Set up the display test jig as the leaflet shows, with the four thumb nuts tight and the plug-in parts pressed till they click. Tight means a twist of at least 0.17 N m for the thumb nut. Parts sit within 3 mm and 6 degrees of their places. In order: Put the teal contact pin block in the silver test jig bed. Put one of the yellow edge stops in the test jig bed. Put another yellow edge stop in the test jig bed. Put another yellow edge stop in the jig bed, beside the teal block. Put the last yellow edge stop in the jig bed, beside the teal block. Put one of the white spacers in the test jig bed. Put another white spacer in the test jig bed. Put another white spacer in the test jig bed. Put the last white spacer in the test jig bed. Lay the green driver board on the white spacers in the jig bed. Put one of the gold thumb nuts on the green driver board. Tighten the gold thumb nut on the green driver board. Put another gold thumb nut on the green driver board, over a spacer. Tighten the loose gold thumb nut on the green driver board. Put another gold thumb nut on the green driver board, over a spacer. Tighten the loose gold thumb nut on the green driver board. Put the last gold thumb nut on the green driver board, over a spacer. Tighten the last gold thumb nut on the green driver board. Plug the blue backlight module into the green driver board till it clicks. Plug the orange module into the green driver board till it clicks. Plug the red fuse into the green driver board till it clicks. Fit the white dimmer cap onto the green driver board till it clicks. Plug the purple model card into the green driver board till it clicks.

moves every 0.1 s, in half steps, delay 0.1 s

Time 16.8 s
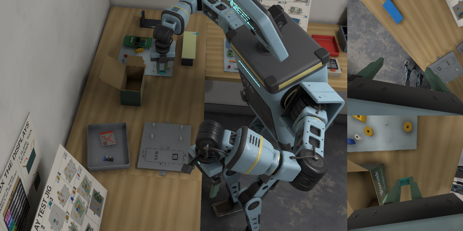C546 R496836646500600500598500520023e531775711 L534787458500600500446500584110e607754449

R504500390498462501500e417516426
R509498390498462501500e423518421
R518502391499462498500e429522416
R521502391499462498500e434516412
R523500391500462500500
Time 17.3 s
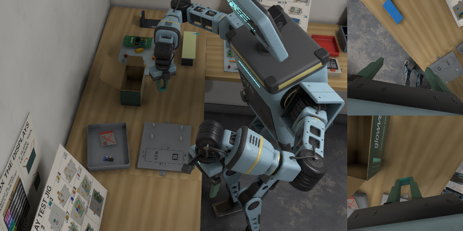C546 R499837617500600500585500553023e511779690 L534786458500600500446500584110e607755449

R523500391498462501500
R523500391498462501500
R523500394499464498500
R525500393499462498500e469504392
R525500393500462500500e477500389
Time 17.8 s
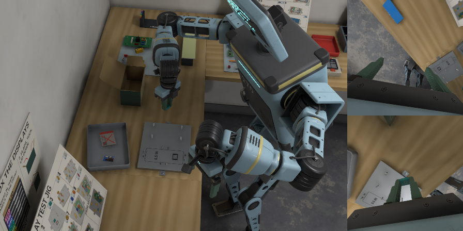C546 R505837588501600500561500579023e499783661 L534787458500600500446500584110e607755449

R525500393498462501500e485502387
R525500393498462501500e494502390
R523500391500462500500e501500389
R523504391500462500500e509500390
R523510397497464500500
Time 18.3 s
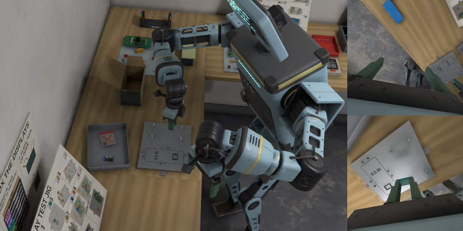C546 R512837559500600501529499596023e498783631 L534787458500600500446500584110e607755449

R519522411497466500500
R517538430500472500500
R511544460500482500500
R503540485497492500500
R499526498
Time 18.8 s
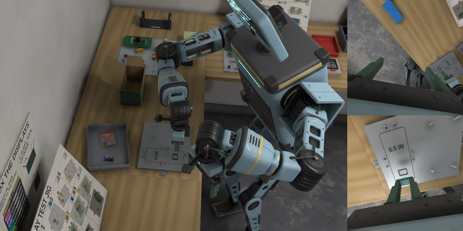C546 R516845540501600501505499600023e503787616 L534787458500600500446500584110e607754449

hold
hold
hold
R499500498
R496502498501500502500
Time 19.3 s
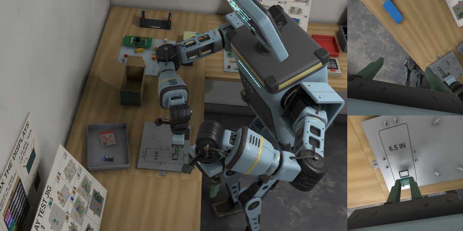C546 R516847540501600500505500600023e503788616 L534787458500600500446500584110e607754449

R493504498
R492506499
R492506499500500503500
R494508500
R499510498
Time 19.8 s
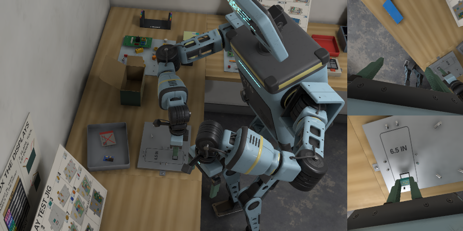C546 R514848540499600500505500600023e503788615 L534787458500600500446500584110e607754449

R500510500
R500510500
R500510500
R500512500
R500512500
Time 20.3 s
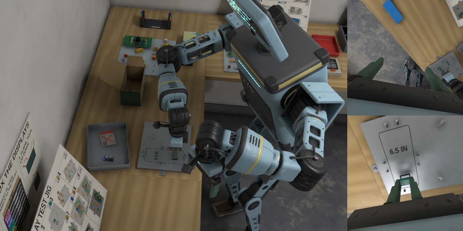C546 R514851540499600500505500600023e504790615 L534787458500600500446500584110e607754449

R500510500
R500510500
R500510500
R500510500
R500510500
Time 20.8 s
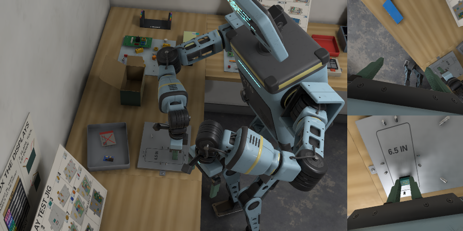C546 R514854540499600500505500600023e504791615 L534787458500600500446500584110e607754449

R500510500
R500510500
R500516500
R500520500
R500524500
R499500498
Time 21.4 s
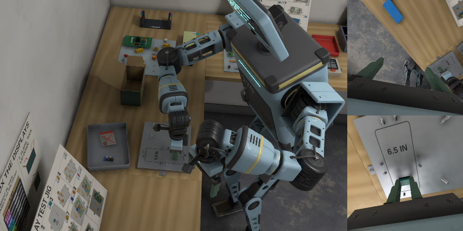C546 R514855540499600500505500600023e504792615 L534786459500600500446500584110e607754449

hold
hold
hold
hold
hold
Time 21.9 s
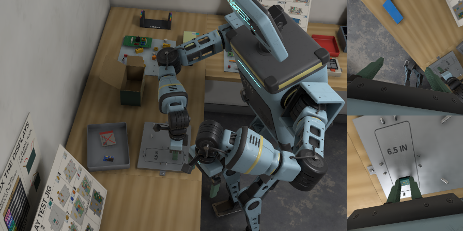C546 R514855540499600500505500600023e504792615 L534786458500600500446500584110e607754449

R499500498500500500510
R500500497500500500508
hold
hold
hold
